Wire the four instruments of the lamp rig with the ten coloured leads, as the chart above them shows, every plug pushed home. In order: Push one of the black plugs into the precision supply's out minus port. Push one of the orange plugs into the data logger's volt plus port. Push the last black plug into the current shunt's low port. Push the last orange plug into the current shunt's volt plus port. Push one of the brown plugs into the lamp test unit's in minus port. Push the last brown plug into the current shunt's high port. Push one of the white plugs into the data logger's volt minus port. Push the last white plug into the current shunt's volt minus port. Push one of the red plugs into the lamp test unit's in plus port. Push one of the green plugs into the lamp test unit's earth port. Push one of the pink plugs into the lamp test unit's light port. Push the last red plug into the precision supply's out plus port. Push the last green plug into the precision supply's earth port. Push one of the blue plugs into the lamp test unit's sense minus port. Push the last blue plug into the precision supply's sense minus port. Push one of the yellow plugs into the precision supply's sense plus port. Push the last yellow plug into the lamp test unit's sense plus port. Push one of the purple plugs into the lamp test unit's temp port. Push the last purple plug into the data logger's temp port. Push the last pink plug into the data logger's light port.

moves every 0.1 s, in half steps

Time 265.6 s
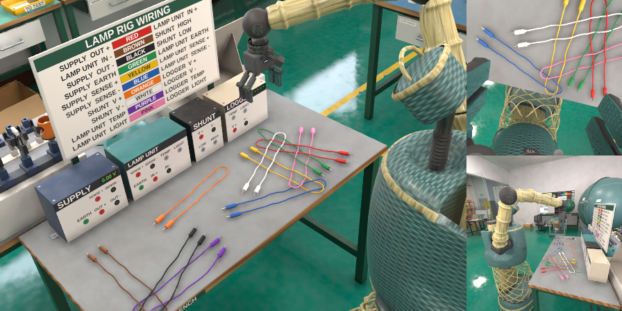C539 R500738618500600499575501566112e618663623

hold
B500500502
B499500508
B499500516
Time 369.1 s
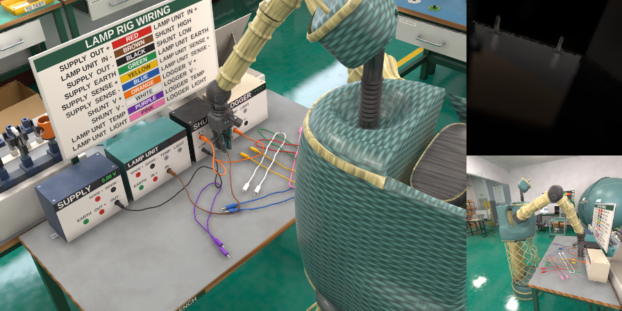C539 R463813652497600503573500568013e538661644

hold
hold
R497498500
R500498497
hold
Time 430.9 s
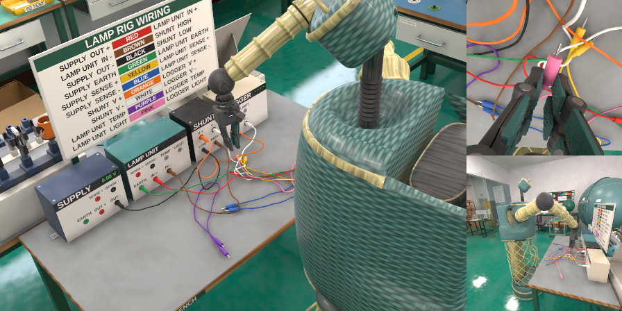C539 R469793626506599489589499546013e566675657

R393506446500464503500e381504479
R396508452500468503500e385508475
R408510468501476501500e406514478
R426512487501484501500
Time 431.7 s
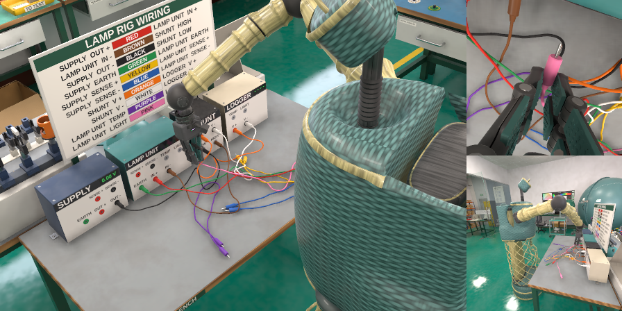C539 R440797618508599491574500568013e535678650

hold
hold
hold
hold
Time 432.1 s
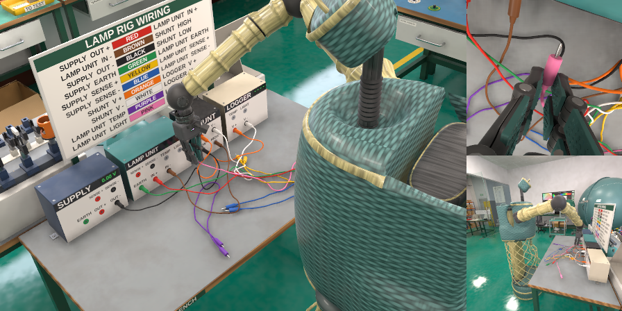C539 R440796618508599492574500568013e535678650

R501500501
hold
hold
hold
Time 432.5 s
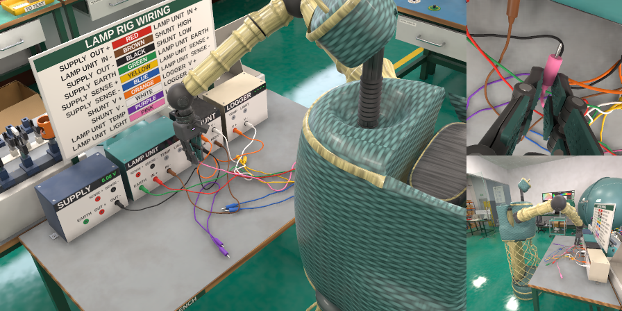C539 R440797618508599492574500568013e535678650

hold
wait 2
R488500511
R478500520501498501500
R475500523e492512500
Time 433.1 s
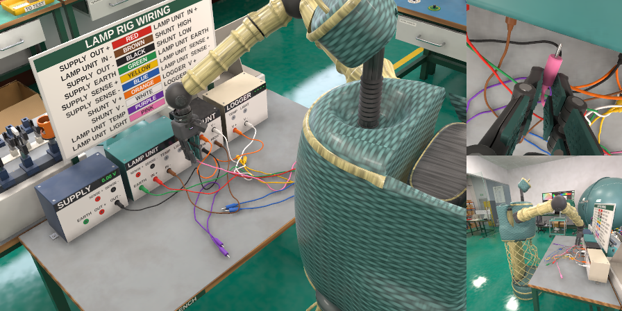C539 R438797620508599492573500568013e534679649

R479500519
R485500516
R487498512
R487498512
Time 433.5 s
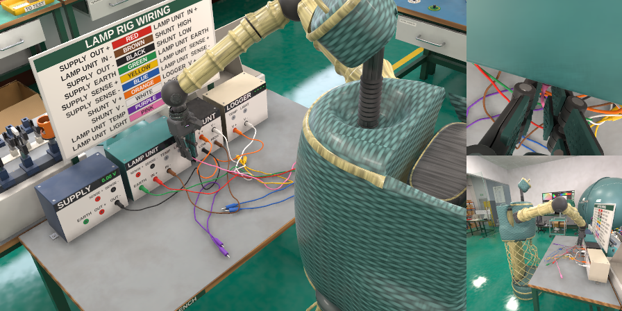C539 R434797624507599492573500568013e532681649

R485498514
R485500516
R485500516
hold
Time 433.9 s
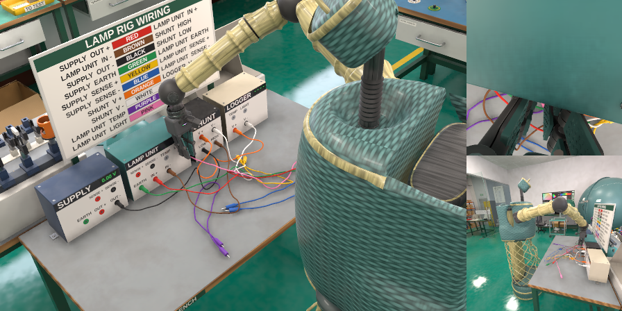C539 R432797626508599491573500568013e531681649

R493498507
R494498505
R496498504
hold
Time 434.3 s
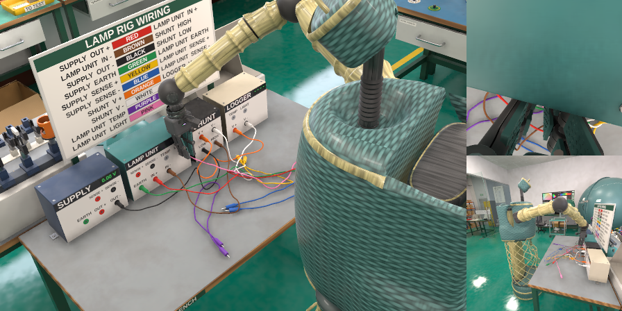C539 R432797626508599491573500568013e531681649

R497498503
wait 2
R499498501
R501498499
hold
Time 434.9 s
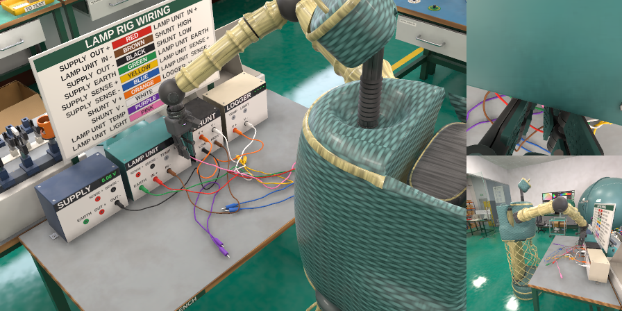C539 R432797626507599492573500568013e531681649

hold
R500498497500500500511
hold
hold
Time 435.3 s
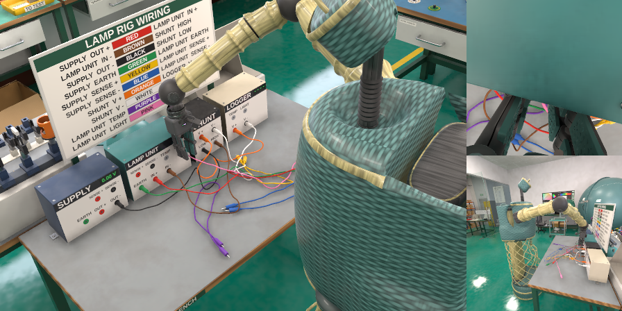C539 R433797626507599492573500568024e531681649

hold
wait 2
R510480499e515494505
R520462498500494500500e528482507
R530462497501472501500e535480509
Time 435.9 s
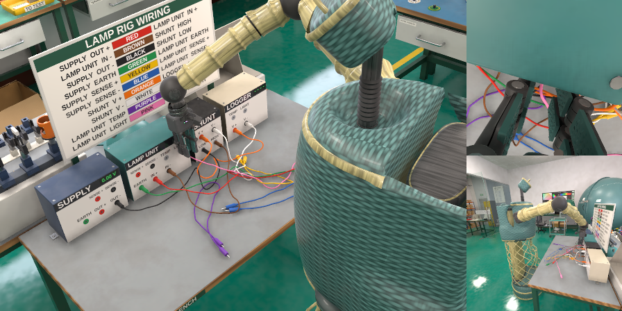C539 R435793626507599492572500569024e534679650

R538476497501450501506e536488510
R548490499501434501500e542494513
R558498501500428500500e547500516
R564502501500426500500e554502518
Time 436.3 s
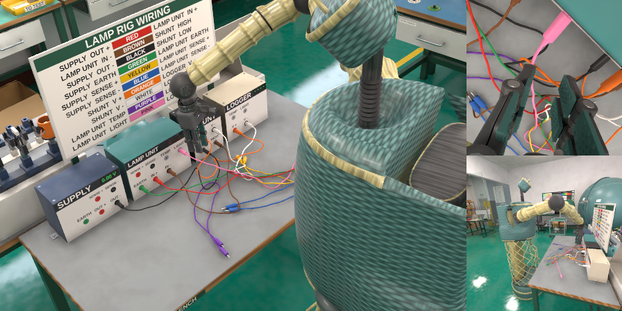C539 R445790626508600497534500594030e543677652

R565506500501424501500e556504516
R564508498500424503500e557504515
R562510500499424501500e560506515
R561510501499424501500e559510514
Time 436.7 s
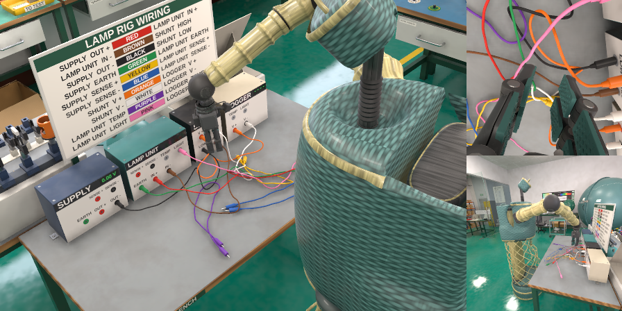C539 R459791626506600501478500598030e556678656

R559512500499424501500e560510512
R557510500499426501500e559510511
R557510500499426501500e560512510
R555510501499424501500e562512508
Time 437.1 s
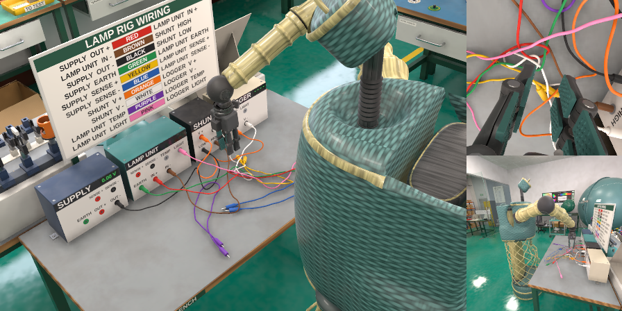C539 R471794626503600503429500571030e570680658

R557510500497424500500e563512507
R555510498497424500500e565512506
R554510499497424500500e564516504
R554510499497424500500
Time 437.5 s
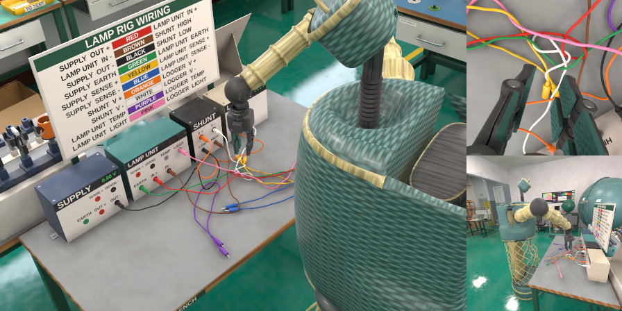C539 R483796626500600503402500521030e584684660

R554510499497424500500
R555510498496424498500e561514498
R555512498497426497500e561518498
R555512498499424499500e558518495
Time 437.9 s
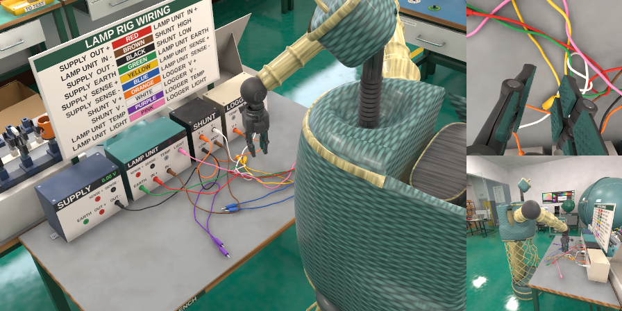C539 R495799626500600501406500465030e597687659

R555510501497424497500e560516494
R557510500497424497500
R558512498497424497500
R561514498497424497500
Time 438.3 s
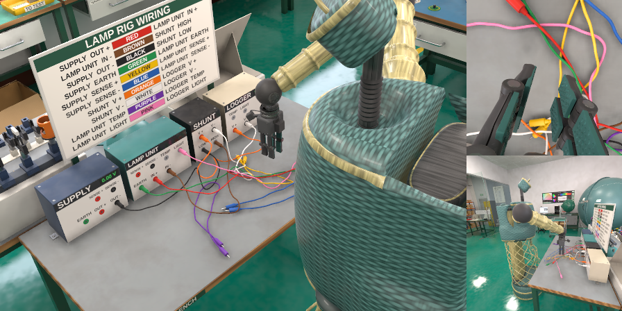C539 R508801626501600499440500420030e610690657

R564514498499424496500e567526487
R565514500500426497500e569530483
R562516500500430497500e564530481
R540510499500452497500e543522488
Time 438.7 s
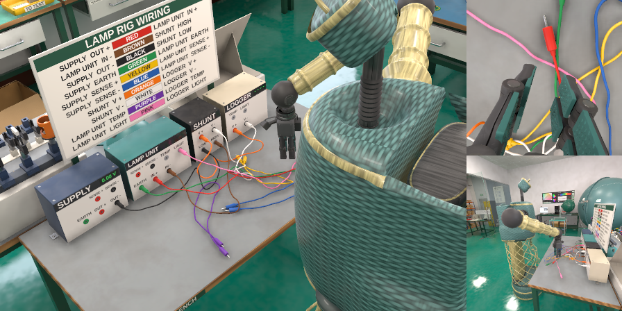C539 R521805626503600500491500400030e625696654

R517504498500476497500
R507502499500490497500
R506502500500492497500
R507502499500492500500
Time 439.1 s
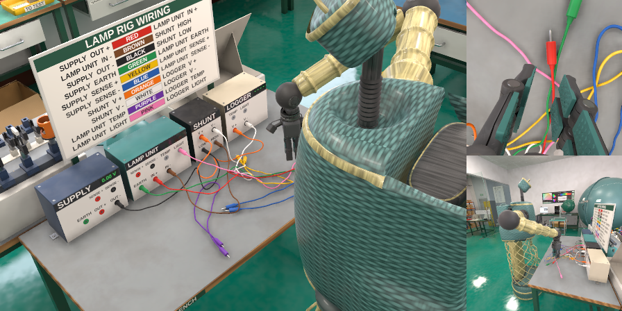C539 R524806626504600500504500400030e628698653

R507502499500492500500
R507502499500492500500
R506500500500492500500
R507500499500492500500
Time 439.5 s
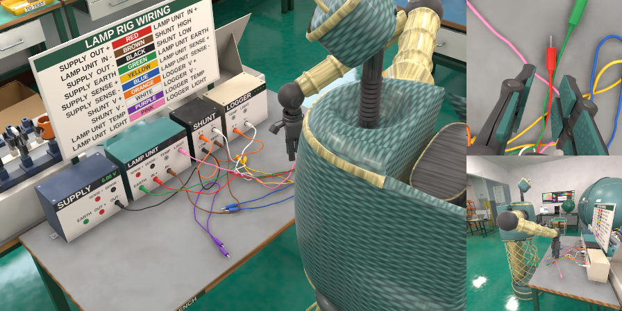C539 R526806626504600500511500401030e630699652

R507502499501490499500
R506502497501490499500
R504502496500492500500
R498506489497490500500e476468506
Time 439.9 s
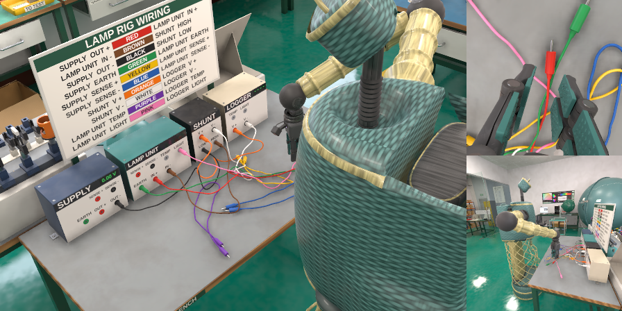C539 R527807626504600501517500402030e631700652

R495508486497488500500e439416513
R500502497500490500500e428384507
R515494511501494499500e435374494
R521496508501492499500e418372488
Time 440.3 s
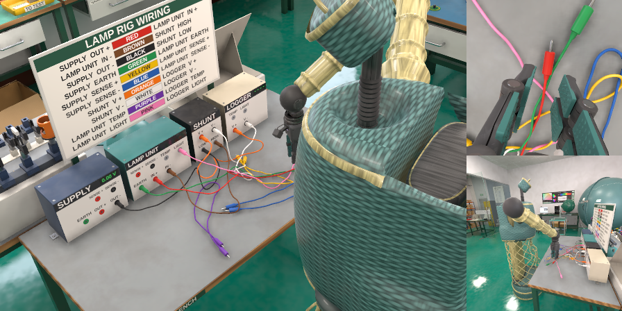C539 R528808625504600500525499403030e618678653

R515502502501490499500e394374486
R513504502501490499500e381380479
R511502503501490499500e388400476
R514502501500490500500e403426475
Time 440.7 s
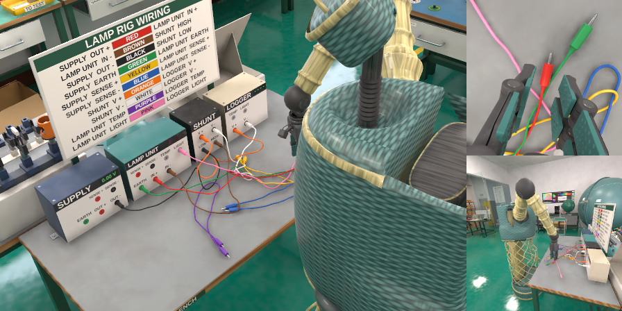C539 R531809626504600502532500405030e595653649

R513504499499488499500e413444477
R511508500499490499500e429460481
R511514500e451484491
R511514498e472498499
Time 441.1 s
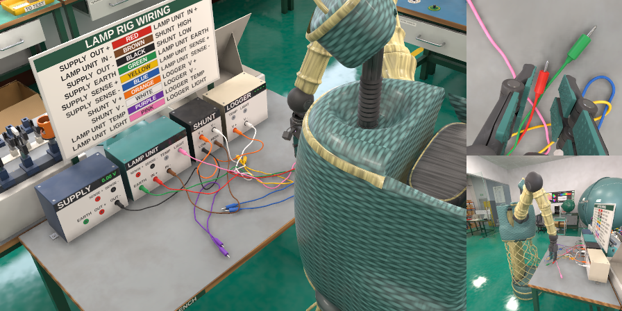C539 R534811626505600502538500407030e580645645

R507508499e489502502
Re499502501
hold
hold
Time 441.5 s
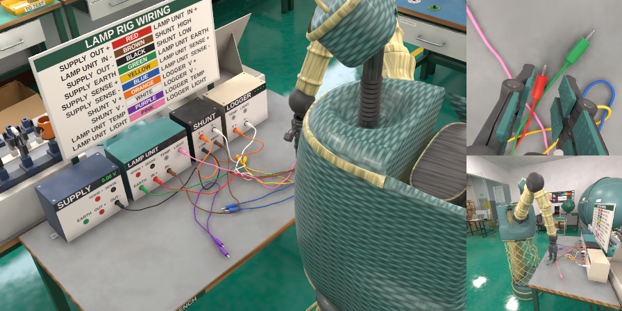C539 R535812626505600501538500407030e579645645

hold
hold
hold
R500500497
hold
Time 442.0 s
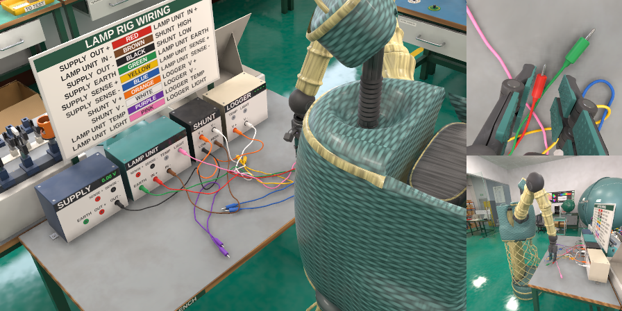C539 R535812626505600502538500407030e579645645

hold
hold
R519500512500500503492e500486492
R539500524498500507500e499472484
R548500529497498508500e497468481
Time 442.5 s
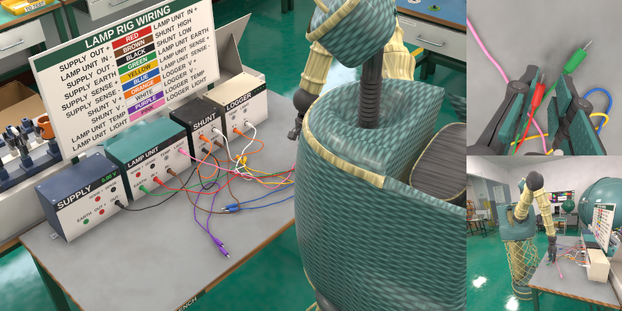C539 R539812628502600501538500407022e579643644

R544502527497498508493e494476484
R526514517e487498498
R508526506e481520512
R500534500e478530517
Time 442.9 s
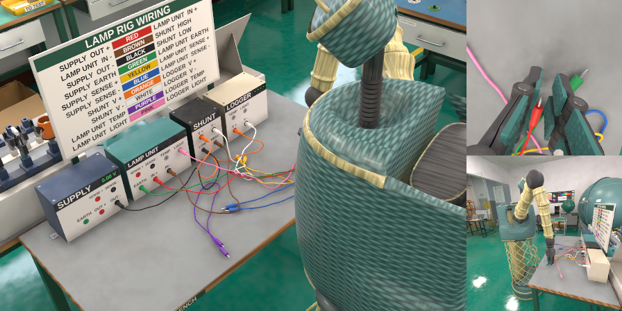C539 R545815632498600499538500408015e576642643

R499532499e481530515
R499522499e485520511
R499512499e490512507
Re496504504
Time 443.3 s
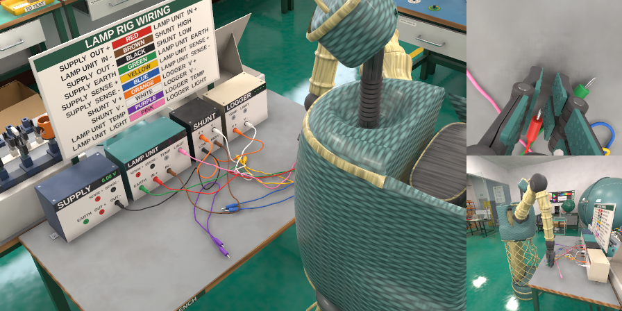C539 R545821632499600499538500408015e572647646

R499500499500500500513e499502501
Re500500500
R501500499e501502499
Re501500499
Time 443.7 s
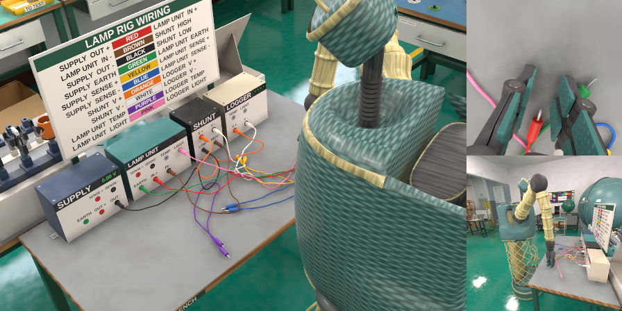C539 R545821632499600499538500408028e572647646

R497500497501500501494e497500500
R482498489e476498498
R465500480e452498495
R460500477e440498490
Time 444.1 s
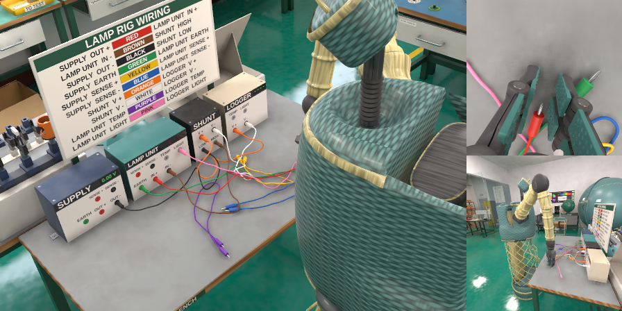C539 R541821630498600500538501408022e567647645

R458498478e438496489
R463498480e451498491
R461500481e463502493
R464500484e469504493
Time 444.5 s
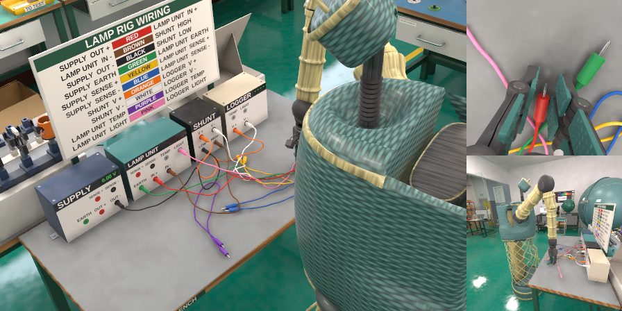C539 R533821626498600500538501408022e556646643

R464500484e471502495
R468498486e473502495
R472500488e480502496
R483500494e487502498
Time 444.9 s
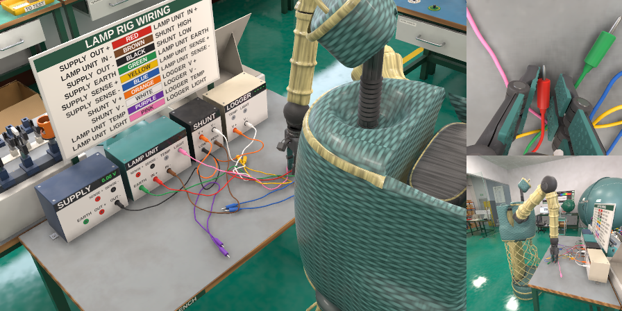C539 R526821623498600500538501408022e550647642

R494500497e496500498
Re501502501
Re501502501
Re500502500
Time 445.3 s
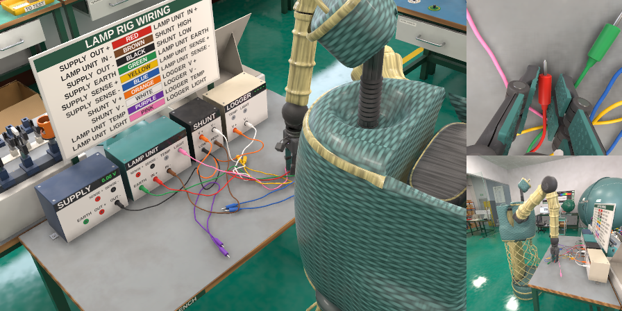C539 R525821623498600500538501408022e549647642

Re500500500
Re496500498
R500500500499500499478e497500500
hold
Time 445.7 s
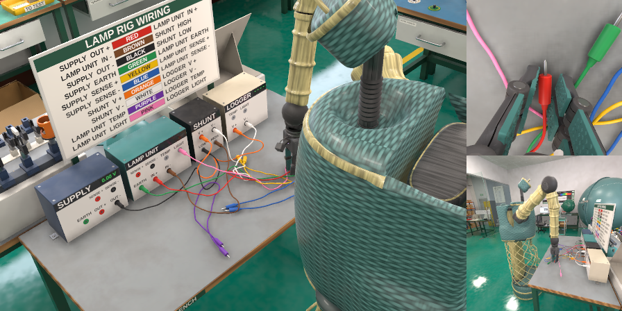C539 R525821623498600500538501408022e549647642

hold
hold
hold
hold
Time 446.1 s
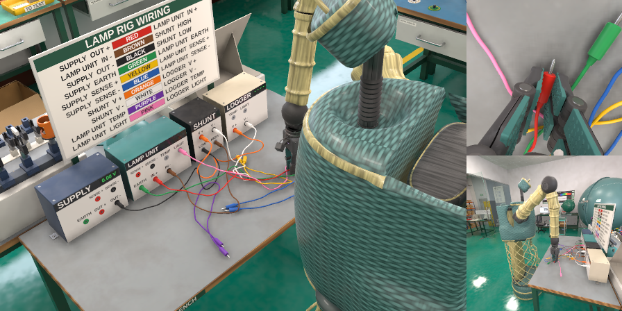C539 R525821623498600500538500408013e549647642

hold
hold
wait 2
R513496505500492500500
R526494511500482500500
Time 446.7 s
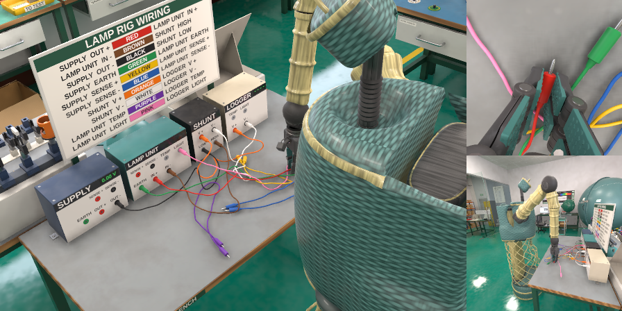C539 R527820624498600500542500409013e549646641

R532496514500480500500
R529498514500482500500
R517500509500488500500
R506502503500494500515
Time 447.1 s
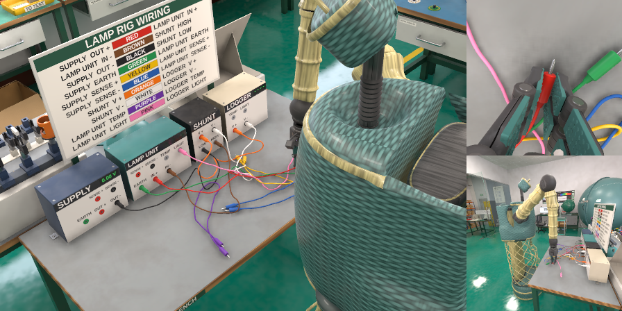C539 R532820626498600499552500415013e552645641

hold
hold
hold
R497500497501500499500
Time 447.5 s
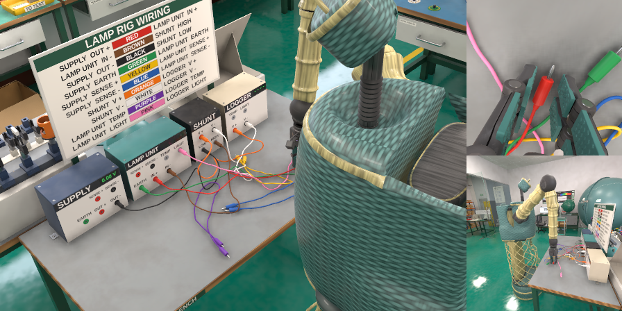C539 R532821626498600499552500415028e552645641

R488500492502500496500
R478500485505500493500
R468500480505500493500
R471500480505500493500
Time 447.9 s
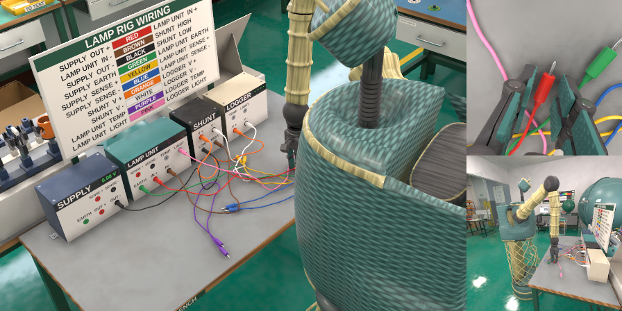C539 R527820624503600502553500415028e542644638

R481502488
hold
hold
hold
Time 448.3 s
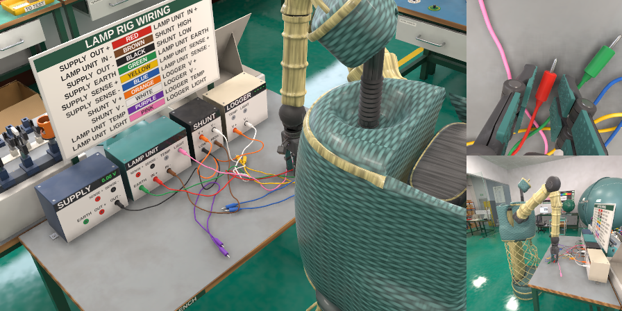C539 R526820623504600503553500415028e537644636

hold
hold
R496492498
R496484498500502500500
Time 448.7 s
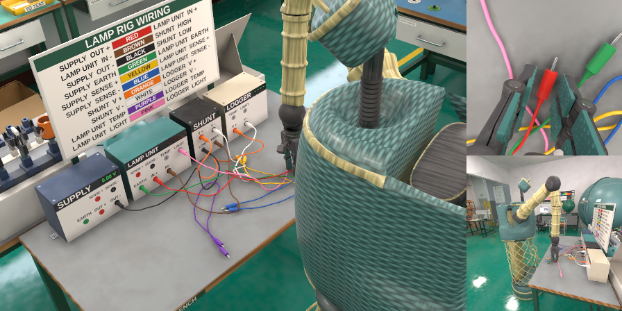C539 R526819623504600503553500415028e537643635

R489486494500506500500
R481492491500510500500
R476498489500514500500
R478502491500514500500
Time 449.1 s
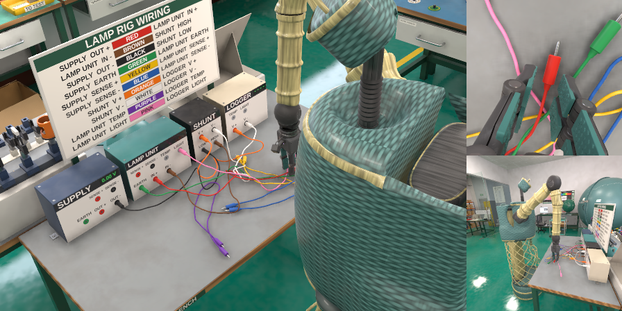C539 R522818621504600502545500411028e532641632

R486510494
R496518498
R500514500
hold
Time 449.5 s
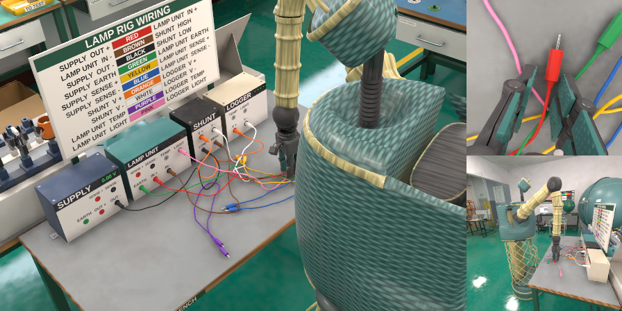C539 R521820620504600502544500410028e532644633

hold
hold
hold
hold
R500506500501500499472
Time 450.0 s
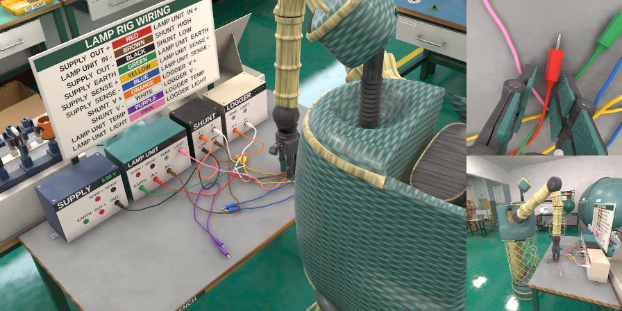C539 R521820620504600502544500410028e532644633

hold
hold
hold
hold
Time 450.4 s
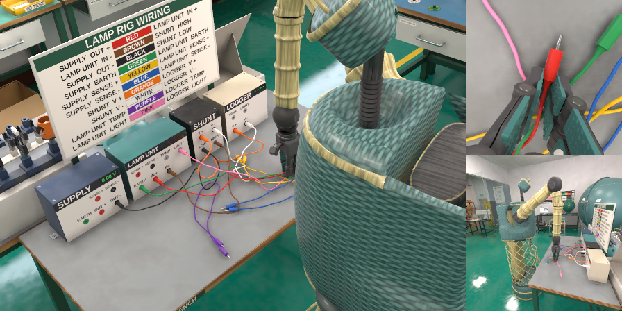C539 R521820620505600502544499410013e531644633

hold
hold
Re528510518
R497504503e546514529
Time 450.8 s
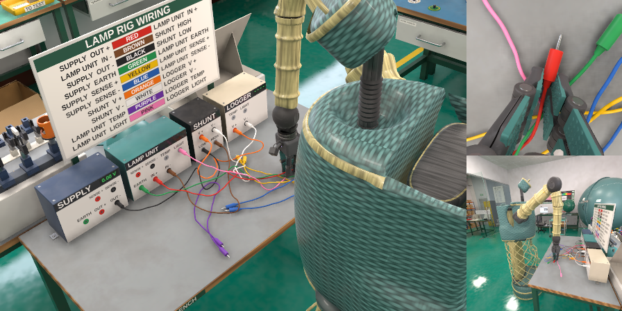C539 R521820620505600502544499410013e533644634

Re552516533
Re557518535
Re561522536
Re564524537
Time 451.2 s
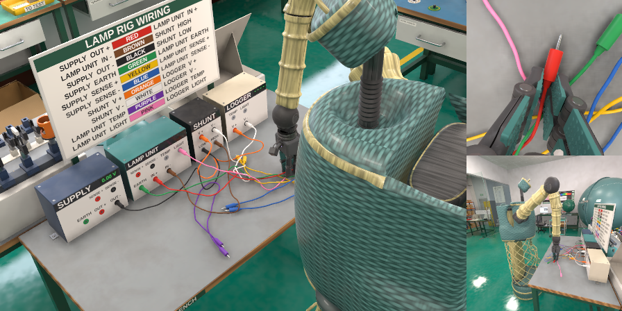C539 R521820620505600502544499410013e542647639

Re568528535
Re568530535
Re569534534
Re568536533
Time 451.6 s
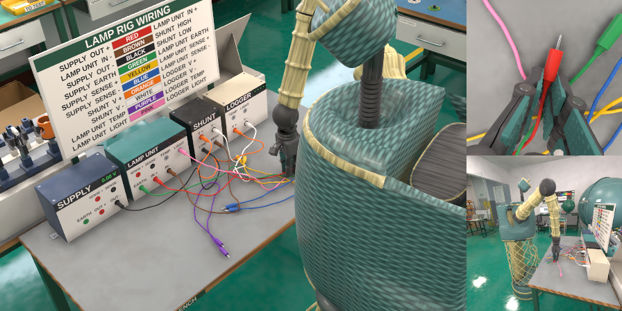C539 R521820620505600502544499410013e556652646

Re568538530
Re567542528
Re564544525
R499506501e567546525
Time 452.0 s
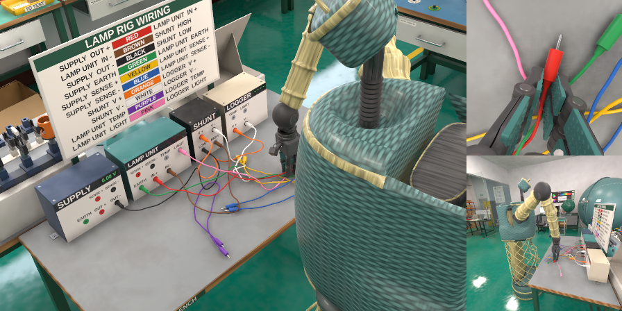C539 R521820620505600502544499410013e570659651

Re564548522
Re563548521
Re560550518
Re557550515
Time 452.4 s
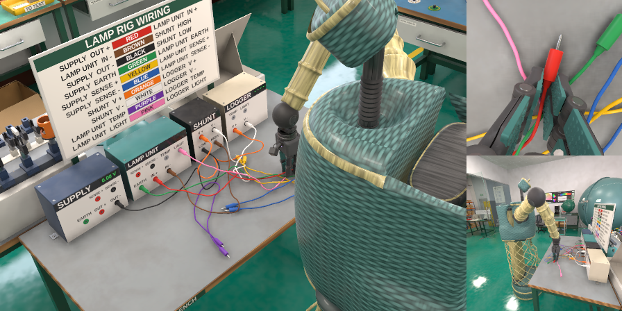C539 R521820620505600502544499410013e583668655

Re549544512
R492494497501502501500e529524505
R482476492501504501500e507498499
R467466484501518499500e485486498
